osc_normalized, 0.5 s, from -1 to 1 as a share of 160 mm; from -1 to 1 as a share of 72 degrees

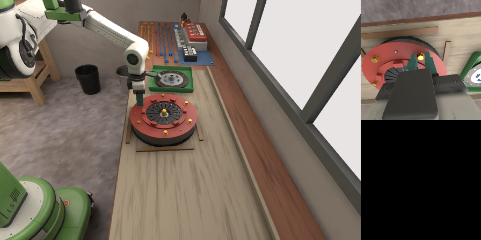R 584 296 115, 0 0 -100, -20 98 0, 23. Base. Camera 734 -451 696, 4 73 -68, 100 0 6

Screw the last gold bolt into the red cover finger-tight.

[-0.005, -0.001, 0.000, -0.001, 0.000, 0.779, 0.51, 0.000, 0.000, 0.000]
